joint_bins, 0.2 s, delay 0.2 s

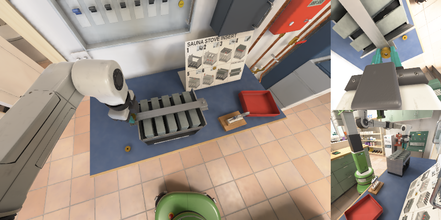R joints -96 85 100 96 -84 -81 95, 654 335 238, 0 0 -100, -99 12 0, 27. Torso joints 532. Camera 502 197 649, 41 1 -91, 3 -100 0

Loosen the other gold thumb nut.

127 123 123 128 133 122 37 52 128
